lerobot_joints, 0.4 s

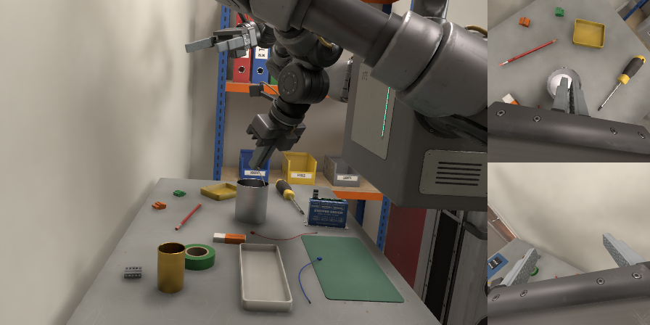R joints 98 67 -50 143 -60 -9 -45, 474 -220 368, 74 61 -29, 64 -77 -1, 110. L joints 115 -6 -94 137 -69 -21 3, 342 -75 129, 33 -43 -84, -79 -61 0, 5. Torso joints 661. Camera 408 795 325, -4 -97 -22, -100 3 6
{"right_j1.pos": 97.5, "right_j2.pos": 67.5, "right_j3.pos": -50.2, "right_j4.pos": 142.7, "right_j5.pos": -60.0, "right_j6.pos": -8.9, "right_j7.pos": -45.5, "right_grip.pos": 100, "left_j1.pos": 114.8, "left_j2.pos": -6.0, "left_j3.pos": -93.8, "left_j4.pos": 137.4, "left_j5.pos": -68.8, "left_j6.pos": -21.0, "left_j7.pos": 2.9, "left_grip.pos": 5, "t1.pos": 661.1}

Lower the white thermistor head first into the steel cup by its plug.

{"right_j1.pos": 97.6, "right_j2.pos": 67.5, "right_j3.pos": -50.2, "right_j4.pos": 142.7, "right_j5.pos": -60.0, "right_j6.pos": -8.9, "right_j7.pos": -45.5, "right_grip.pos": 100, "left_j1.pos": 114.8, "left_j2.pos": -5.9, "left_j3.pos": -93.8, "left_j4.pos": 137.4, "left_j5.pos": -68.8, "left_j6.pos": -21.0, "left_j7.pos": 2.9, "left_grip.pos": 5, "t1.pos": 661.1}
